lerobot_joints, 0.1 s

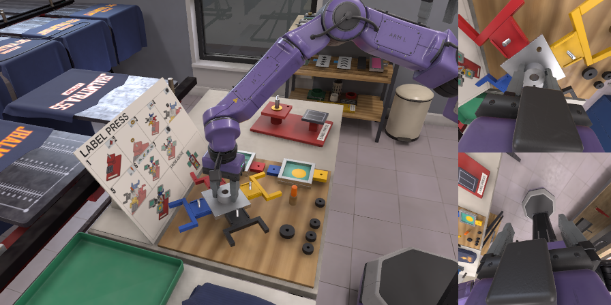R joints 128 20 89 101 89 115 -136, 358 13 390, 0 0 -100, 0 -100 0, 94. L joints 133 49 -64 73 50 -61 -119, 198 765 90, 0 0 -100, -66 -75 0, 40. Torso joints 768. Base. Camera -416 963 693, 76 -27 -59, -35 -93 -4
{"right_j1.pos": 128.1, "right_j2.pos": 19.6, "right_j3.pos": 88.6, "right_j4.pos": 101.4, "right_j5.pos": 89.3, "right_j6.pos": 115.3, "right_j7.pos": -135.6, "right_grip.pos": 100, "left_j1.pos": 132.6, "left_j2.pos": 49.5, "left_j3.pos": -64.4, "left_j4.pos": 72.7, "left_j5.pos": 50.3, "left_j6.pos": -60.7, "left_j7.pos": -119.3, "left_grip.pos": 43, "t1.pos": 767.6, "forward.pos": 0.0, "left.pos": 0.0, "turn_left.pos": 0.0}

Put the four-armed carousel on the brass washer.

{"right_j1.pos": 128.1, "right_j2.pos": 19.9, "right_j3.pos": 88.7, "right_j4.pos": 101.6, "right_j5.pos": 89.3, "right_j6.pos": 115.2, "right_j7.pos": -135.6, "right_grip.pos": 100, "left_j1.pos": 136.3, "left_j2.pos": 38.5, "left_j3.pos": -65.5, "left_j4.pos": 81.7, "left_j5.pos": 50.4, "left_j6.pos": -61.6, "left_j7.pos": -120.8, "left_grip.pos": 32, "t1.pos": 767.3, "forward.pos": -0.2, "left.pos": 0.0, "turn_left.pos": 0.0}
